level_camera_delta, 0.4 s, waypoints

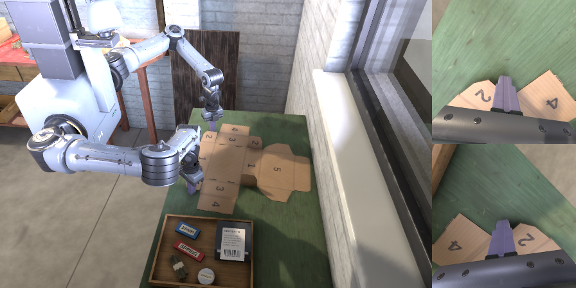R -101 979 812, -1 100 -3, -68 1 73, 0. L -22 978 1210, 0 100 2, 91 -1 41, 0. Base. Camera 1000, 0 67 74, 100 0 0

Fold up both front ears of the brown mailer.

R502485508503500499501 L500486493498500500501 B500500500
